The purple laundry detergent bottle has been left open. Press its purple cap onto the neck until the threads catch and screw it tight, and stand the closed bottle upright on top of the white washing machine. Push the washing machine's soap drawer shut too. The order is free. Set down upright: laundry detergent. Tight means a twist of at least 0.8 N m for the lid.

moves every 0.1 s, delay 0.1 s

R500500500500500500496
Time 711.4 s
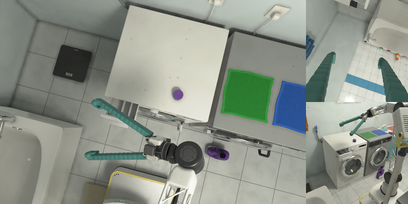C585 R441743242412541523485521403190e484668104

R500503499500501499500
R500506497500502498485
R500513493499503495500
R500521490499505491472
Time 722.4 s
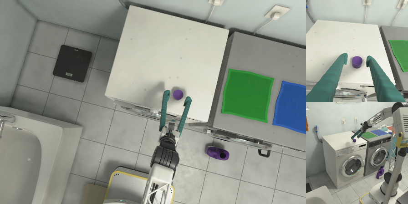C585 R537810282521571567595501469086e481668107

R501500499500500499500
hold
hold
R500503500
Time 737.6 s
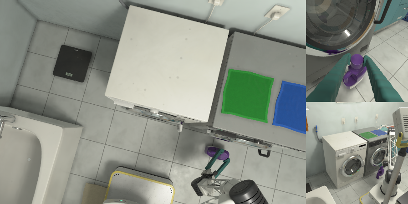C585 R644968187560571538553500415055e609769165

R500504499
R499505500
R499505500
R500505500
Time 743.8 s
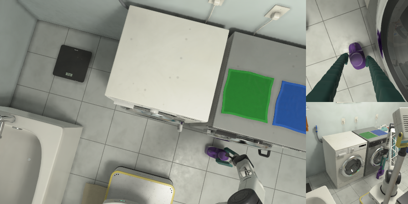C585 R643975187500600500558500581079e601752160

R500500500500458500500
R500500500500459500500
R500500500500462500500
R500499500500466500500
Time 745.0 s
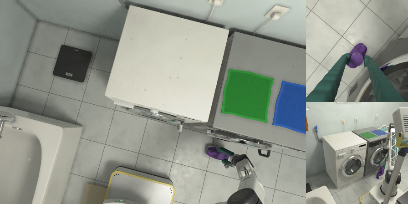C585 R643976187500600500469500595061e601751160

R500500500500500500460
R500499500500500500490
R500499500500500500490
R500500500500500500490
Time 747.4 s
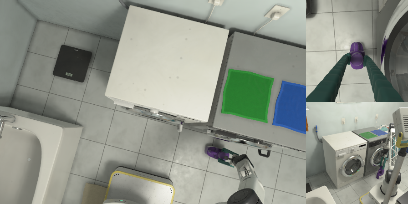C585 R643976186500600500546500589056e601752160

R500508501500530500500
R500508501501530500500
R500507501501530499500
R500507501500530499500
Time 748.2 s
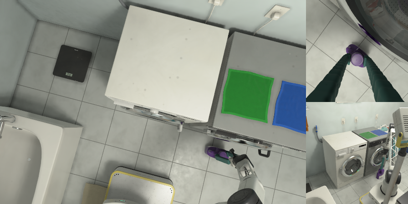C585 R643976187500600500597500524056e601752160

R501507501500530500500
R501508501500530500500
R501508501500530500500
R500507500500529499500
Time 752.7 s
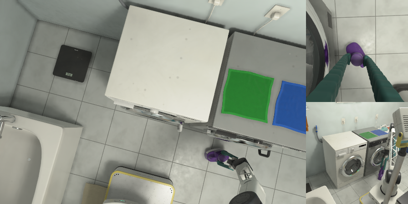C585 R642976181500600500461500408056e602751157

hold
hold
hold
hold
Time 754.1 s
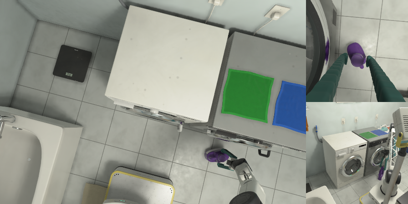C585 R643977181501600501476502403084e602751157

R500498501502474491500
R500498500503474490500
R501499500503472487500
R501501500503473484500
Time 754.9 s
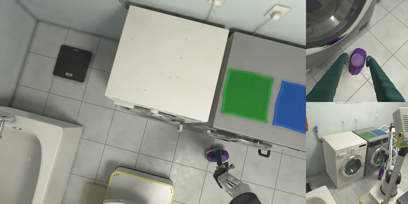C585 R643977182530594518548502412084e602750157

R501500500501499497460
R500501500501500499460
R500500500
R499500500500500500500
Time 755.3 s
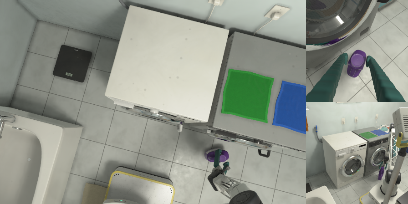C585 R643977182536591522552500414083e603753158

R500499500500500500460
R500500500500500500460
R500500500500500500460
R499500500500500500490
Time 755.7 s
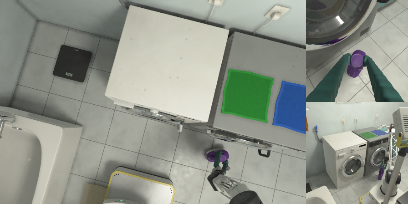C585 R643977182536591522552500414057e603752157

R500500500500500500490
R500500500500500500490
hold
hold
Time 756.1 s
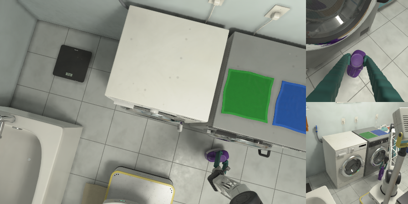C585 R643977182536591522552501414056e603752157

hold
hold
hold
R498497501
R495493502
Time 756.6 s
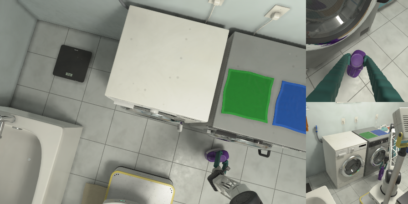C585 R643977182536591522552500414056e603752157

R488487505500501500500
R479480508500502501500
R465473512500502501500
R453477516500503501500
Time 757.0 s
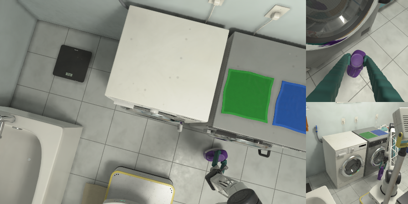C585 R638974184537590522551500414056e599750161

R443485520500504501500
R438494523500504501500
R437495523500504501500
R439496522500504502500
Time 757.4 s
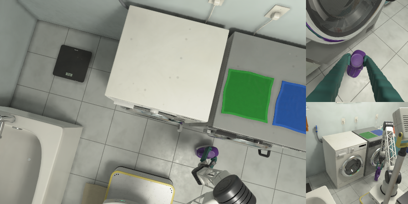C585 R616969191539590519546499411056e583745178

R441496520500503502500
R443496520500503502500
R444495520500502501500
R444496519500502501500
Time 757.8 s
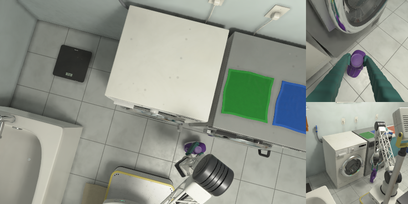C585 R591969200539590517540500408056e562746198

R444496518500502501500
R445496517
R445495517
R444495517
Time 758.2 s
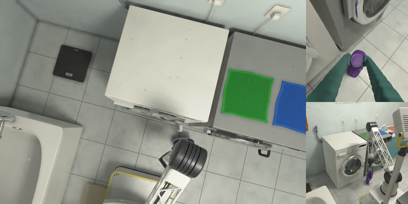C585 R568969208540590516537499407056e536747214

R443495518
R442495517
R441495517500497502500
R439495517500495502500
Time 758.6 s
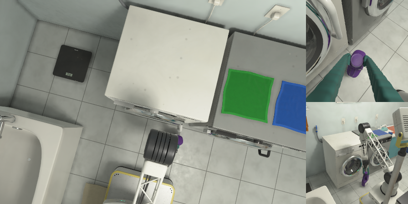C585 R545969215540590516537499407056e508747224

R437496517500494501500
R436495517500492501500
R434495516500489501500
R433495516500487502500
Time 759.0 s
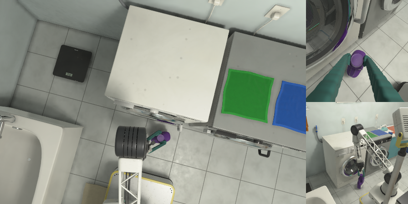C585 R518969222539590519545499411056e478747228

R432496516500485502500
R433495516500483502500
R434495516500481502500
R435495515500480502500
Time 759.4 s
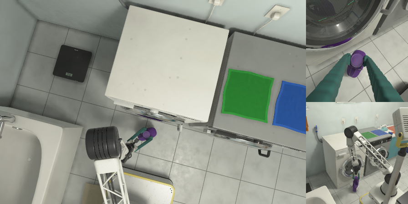C585 R490969229534590526562499422056e450747227

R436495513500479502500
R438494512500478502500
R441494511500477502500
R443495510500477502500
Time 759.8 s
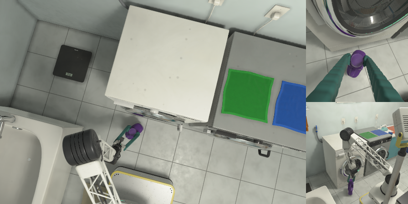C585 R463969234525591535582499443056e430747222

R445495510500476501500
R447495512500476501500
R449494515500476501500
R452494518500477502500
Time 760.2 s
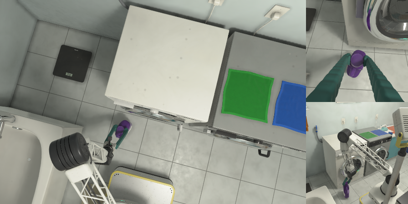C585 R440969239512591540596499474056e419746218

R457495524500478502500
R465497532500479502500
R477497538501483501500
R488498541502488501500
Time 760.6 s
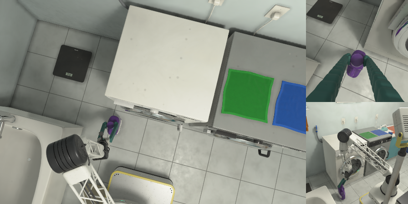C585 R420970250496591540600500508056e421745218

R498499540502493500500
R505501537
R509501534501499500500
R510501532
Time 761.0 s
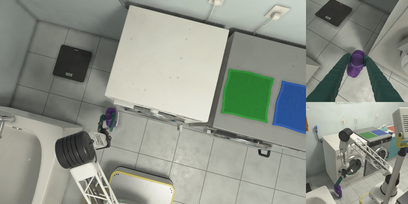C585 R418972265493591541599501517056e426747221

R509499528
R508498523
R505497515
R503497509
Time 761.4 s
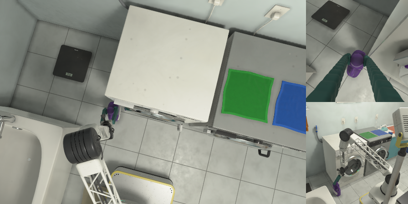C585 R422974277492591541599501517056e432750225

R502496503
hold
R500494499
hold
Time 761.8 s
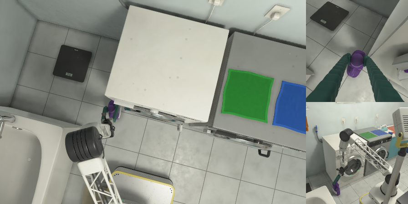C585 R422975279492591541599501517056e433751225

hold
hold
R501495499
R501498499
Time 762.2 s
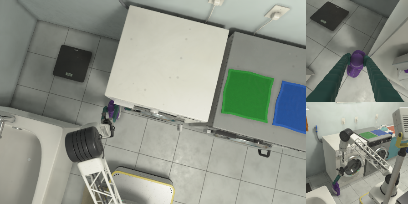C585 R422975279492591541599501517056e433751225

R500501499
R500501499
R500500499
R500500499500501500500
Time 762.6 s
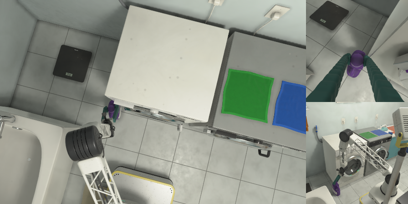C585 R422977279492591541599500517056e433753226

R500501500500503500500
R501503500500507500500
R501503500500510500500
R501504499499512500500
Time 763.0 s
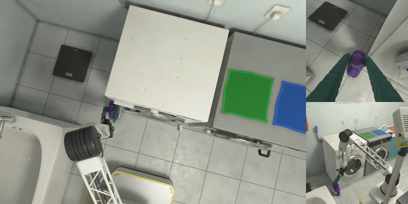C585 R422977279494591542599501512056e431753226

R501504498499514500500
R501505497499514501500
R500505497500514501500
R501505497500515501500
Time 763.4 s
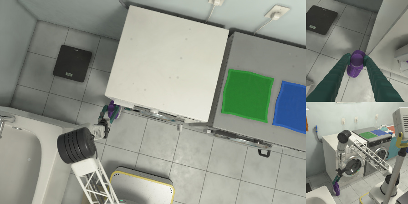C585 R422977280502591542600500495056e424753224

R501504497500515501500
R501504497500516501500
R501504497500516501500
R502505497500516501500
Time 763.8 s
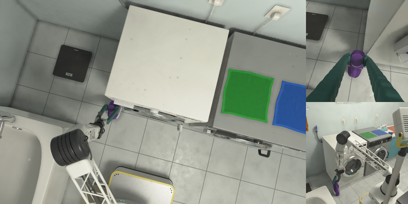C585 R422977280510591541597500476056e417753222

R502505497500516501500
R502505497500517500500
R503505497500517500500
R503505498499516500500
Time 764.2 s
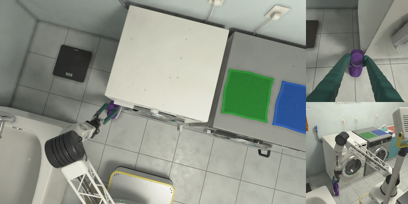C585 R421977280517591539590501457056e411754220

R504506497499516500500
R504506496499517500500
R504506495500516500500
R505506495499511500500
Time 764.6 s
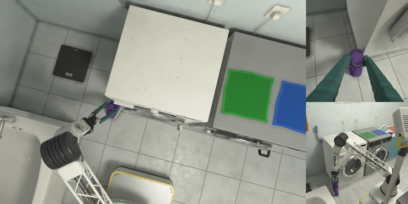C585 R421977280524591535581501441055e407755219

R505506495499507500500
R505506495
hold
hold
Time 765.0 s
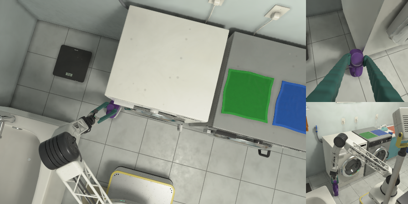C585 R420977280526591533577501436055e406756218

R505506495499504500500
R503506495499502500500
R501505494499499500500
R497503495499496500500
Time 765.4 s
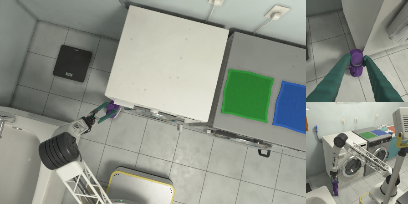C585 R420977280526591534577501437055e406756218

R493499495499493500500
R490492494499492500500
R488481493499494500500
R487469493
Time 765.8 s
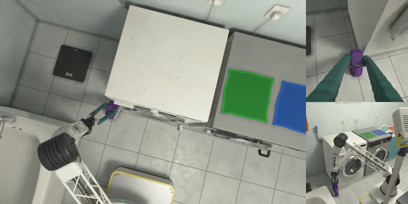C585 R417976278523591535583500444055e405755217

R490471494500499500500
R496485495
R501494498
hold
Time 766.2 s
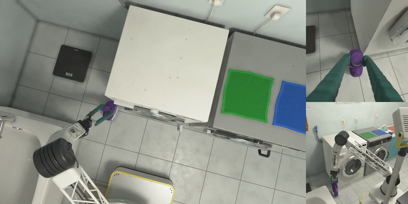C585 R414969276522591535584500446055e405747212

hold
R492478493
R486460487
R483446484
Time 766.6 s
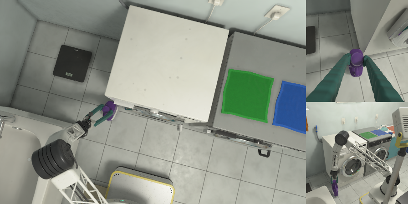C585 R413964275523590536584500446055e404746211

R486445485
R490439488
R493434492500500500500
R496429494
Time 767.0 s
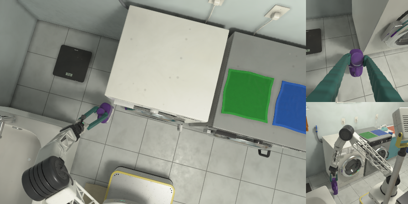C585 R408942269522591535584500446055e405728196

R497426496
R499423498
R500422500
R500422500
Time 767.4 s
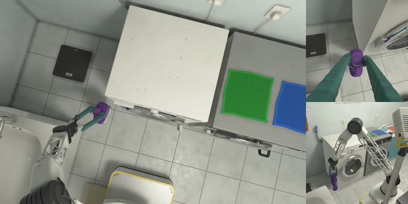C585 R407913268522591535584500446055e415708178

R499421500
R499421500
R499422500
R500423500
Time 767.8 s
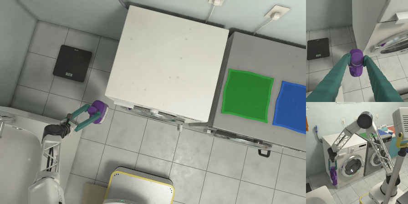C585 R407883268522591535584500446055e426692159

R500422500
R500422500
R499422500
R500423501
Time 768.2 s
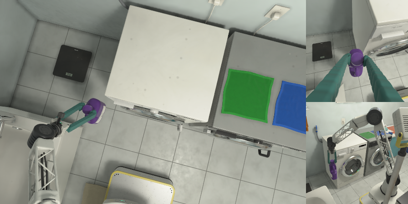C585 R407852268522591535584500446055e435682143

R500423501
R500423500
R500422500
R500423500
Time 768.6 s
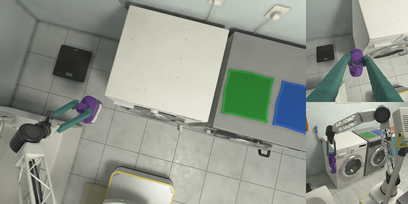C585 R407822268522591535584500446055e443676131

R500424500
R500423500
R501424501
R504425503
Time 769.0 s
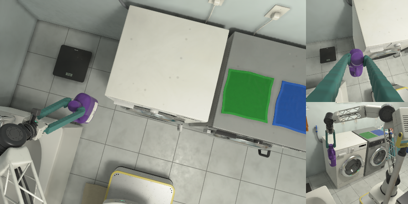C585 R407791268522591534584500446055e447673123

R508427504
R516431509502502499500
R524436514502503499500
R534447521501503499500
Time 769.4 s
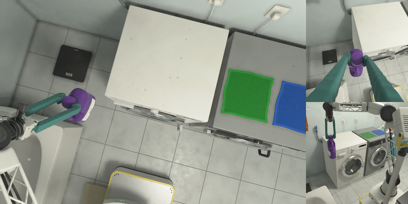C585 R412763271522591534583501445055e450673121

R543457525501504499500
R550470529502505498500
R553480530502505498500
R555489532502505498500
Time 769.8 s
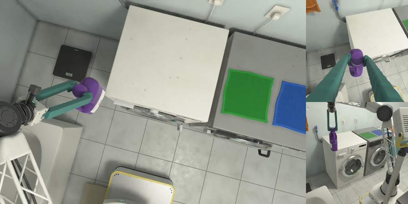C585 R430748282523592533580501441055e452674129

R556494532502505498500
R556497532502505498500
R556499532501505498500
R554500531501505498500
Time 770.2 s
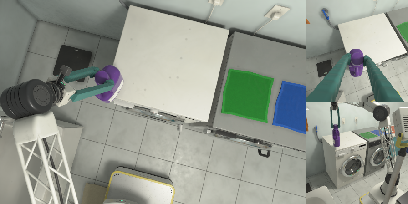C585 R453748296525591531576501435055e457677139

R551502530501505498500
R544508525501504498500
R536514520501503499500
R524517512501502499500
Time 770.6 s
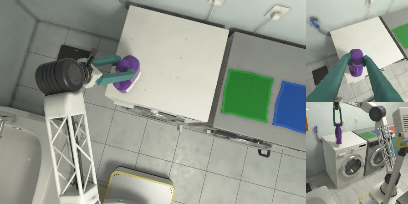C585 R474752308528591530572500431055e462682152

R513517508501502499500
R505513503
R500506500
hold
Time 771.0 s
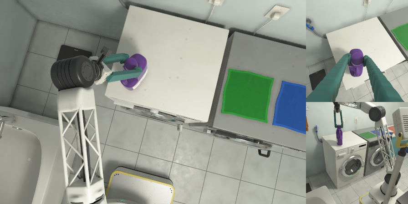C585 R480761312530591530570500429055e464683154

hold
hold
hold
hold
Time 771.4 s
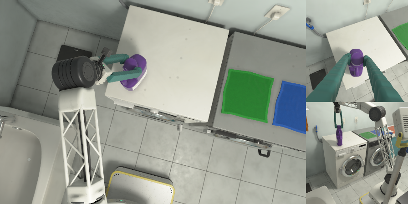C585 R479761312529591529570500429055e464683154

hold
R500494498
hold
hold
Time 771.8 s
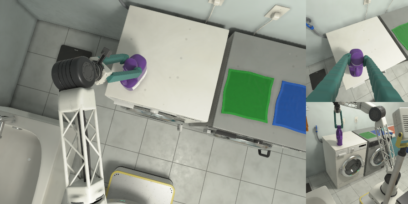C585 R480761312529591530570500429055e464683154

hold
hold
R499496498
R499499498
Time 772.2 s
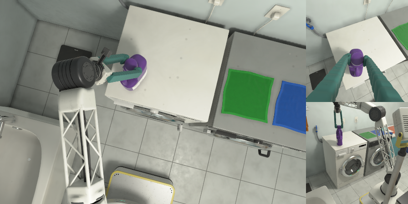C585 R480761312529591530570500429055e464683154

R499500499
R500501499
R500501498
R500500498
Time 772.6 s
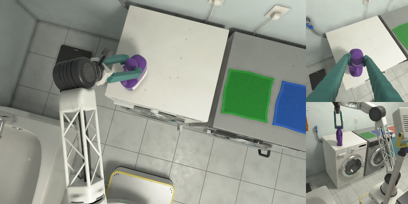C585 R480764312529591530570500429055e464683153

R499499499
R499500499
R499503499
R500505499
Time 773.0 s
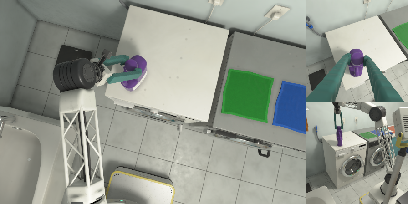C585 R479764311530591530570500429055e464682153

R500495499
hold
hold
hold
